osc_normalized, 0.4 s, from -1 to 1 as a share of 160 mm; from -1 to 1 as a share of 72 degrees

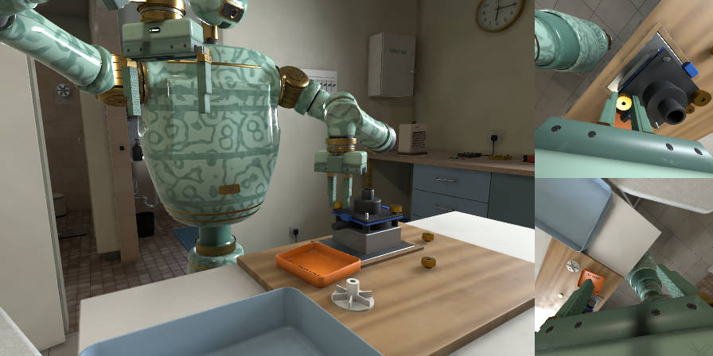R 413 -190 338, 0 0 -100, -64 -77 0, 110. L 353 198 121, 0 -1 -100, 85 52 0, 23. Base. Camera 946 -285 309, -88 44 -17, 45 89 -2

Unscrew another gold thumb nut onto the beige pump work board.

[0.000, 0.000, 0.000, 0.000, 0.000, 0.000, -1.00, 0.001, -0.005, 0.001, -0.008, 0.002, 0.647, 0.70, 0.000, 0.000, 0.000]
